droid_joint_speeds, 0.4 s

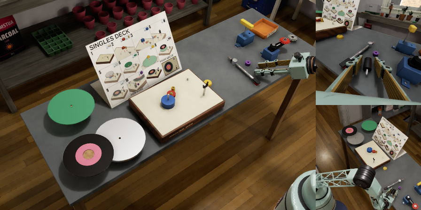R joints 53 48 121 -84 -59 11, 684 -385 37, 78 37 -50, 43 -90 0, 50. Torso joints 159. Camera 0 806 1207, 52 -38 -76, -58 -81 1

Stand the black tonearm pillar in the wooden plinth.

[0.00, 0.04, -0.01, 0.02, 0.00, -0.03, 0.72, 0.000]
